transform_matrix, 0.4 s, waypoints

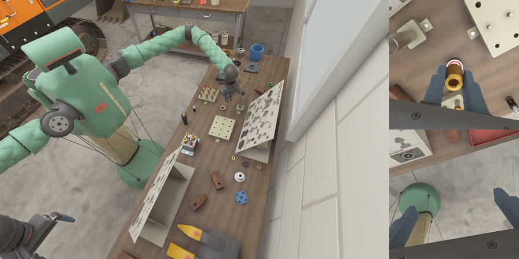R 507 -579 359, 0 0 -100, 0 -100 0, 110. L 769 395 138, 0 0 -100, -67 -75 0, 24. Base. Camera 968 -386 984, -30 48 -83, 90 42 -8
right matrix: 1.000 -0.001 -0.004 0.507 -0.001 -1.000 0.003 -0.579 -0.004 -0.003 -1.000 0.359; gripper: 0.110
left matrix: 0.745 -0.667 -0.001 0.769 -0.667 -0.745 0.002 0.395 -0.002 -0.001 -1.000 0.138; gripper: 0.024
base: 0.000 0.000 0.000

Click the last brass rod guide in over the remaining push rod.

right matrix: 1.000 -0.001 -0.004 0.507 -0.001 -1.000 0.003 -0.580 -0.004 -0.003 -1.000 0.359
left matrix: 0.745 -0.667 -0.002 0.726 -0.667 -0.745 -0.002 0.248 0.000 0.003 -1.000 0.154; gripper: 0.000
